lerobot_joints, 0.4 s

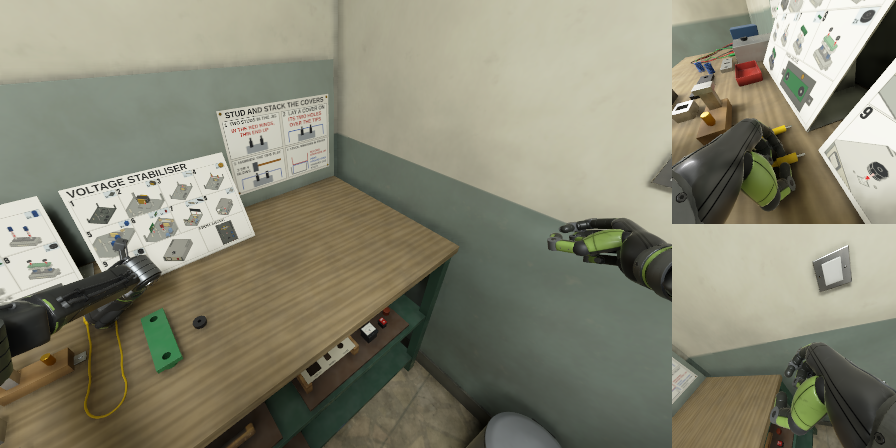R joints 73 90 -67 130 41 -48 131, 501 -330 315, 66 57 -50, 65 -76 -1, 13, tips 17 27 106, 17 67 108, 7 43 74, -10 41 66, -22 39 60. L joints 64 55 -91 57 44 -79 159, 489 632 -4, 35 32 -88, 67 -74 0, 1, tips 18 -34 106, 19 -57 107, 7 -44 64, -10 -41 57, -21 -41 52. Torso joints 467. Base. Camera 109 8 602, 80 7 -59, 9 -100 0
{"right_j1.pos": 72.9, "right_j2.pos": 89.8, "right_j3.pos": -67.2, "right_j4.pos": 129.5, "right_j5.pos": 41.0, "right_j6.pos": -48.2, "right_j7.pos": 131.2, "right_grip.pos": 13, "right_thumb_x.pos": 17.1, "right_thumb_y.pos": 27.2, "right_thumb_z.pos": 106.1, "right_index_x.pos": 17.3, "right_index_y.pos": 66.7, "right_index_z.pos": 107.6, "right_middle_x.pos": 6.5, "right_middle_y.pos": 43.5, "right_middle_z.pos": 74.1, "right_ring_x.pos": -10.0, "right_ring_y.pos": 40.8, "right_ring_z.pos": 65.8, "right_little_x.pos": -21.7, "right_little_y.pos": 39.4, "right_little_z.pos": 59.6, "left_j1.pos": 64.3, "left_j2.pos": 55.4, "left_j3.pos": -90.6, "left_j4.pos": 56.5, "left_j5.pos": 44.3, "left_j6.pos": -79.5, "left_j7.pos": 158.6, "left_grip.pos": 1, "left_thumb_x.pos": 17.9, "left_thumb_y.pos": -34.4, "left_thumb_z.pos": 105.6, "left_index_x.pos": 18.6, "left_index_y.pos": -56.7, "left_index_z.pos": 107.3, "left_middle_x.pos": 6.7, "left_middle_y.pos": -43.9, "left_middle_z.pos": 63.5, "left_ring_x.pos": -9.6, "left_ring_y.pos": -40.9, "left_ring_z.pos": 57.4, "left_little_x.pos": -21.5, "left_little_y.pos": -40.8, "left_little_z.pos": 51.5, "t1.pos": 467.4, "forward.pos": 0.0, "left.pos": 0.0, "turn_left.pos": 0.0}

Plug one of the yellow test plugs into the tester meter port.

{"right_j1.pos": 72.9, "right_j2.pos": 89.8, "right_j3.pos": -67.2, "right_j4.pos": 129.5, "right_j5.pos": 41.0, "right_j6.pos": -48.2, "right_j7.pos": 131.2, "right_grip.pos": 13, "right_thumb_x.pos": 17.2, "right_thumb_y.pos": 27.1, "right_thumb_z.pos": 106.0, "right_index_x.pos": 17.3, "right_index_y.pos": 67.2, "right_index_z.pos": 107.9, "right_middle_x.pos": 6.5, "right_middle_y.pos": 43.5, "right_middle_z.pos": 74.2, "right_ring_x.pos": -10.0, "right_ring_y.pos": 40.8, "right_ring_z.pos": 65.3, "right_little_x.pos": -21.7, "right_little_y.pos": 39.6, "right_little_z.pos": 59.1, "left_j1.pos": 64.6, "left_j2.pos": 55.8, "left_j3.pos": -90.4, "left_j4.pos": 57.3, "left_j5.pos": 44.3, "left_j6.pos": -80.0, "left_j7.pos": 158.5, "left_grip.pos": 0, "left_thumb_x.pos": 18.9, "left_thumb_y.pos": -43.9, "left_thumb_z.pos": 101.6, "left_index_x.pos": 20.7, "left_index_y.pos": -47.2, "left_index_z.pos": 102.8, "left_middle_x.pos": 6.7, "left_middle_y.pos": -45.0, "left_middle_z.pos": 62.5, "left_ring_x.pos": -10.1, "left_ring_y.pos": -41.8, "left_ring_z.pos": 56.5, "left_little_x.pos": -21.0, "left_little_y.pos": -40.6, "left_little_z.pos": 51.6, "t1.pos": 467.4, "forward.pos": -0.1, "left.pos": 0.1, "turn_left.pos": 0.0}
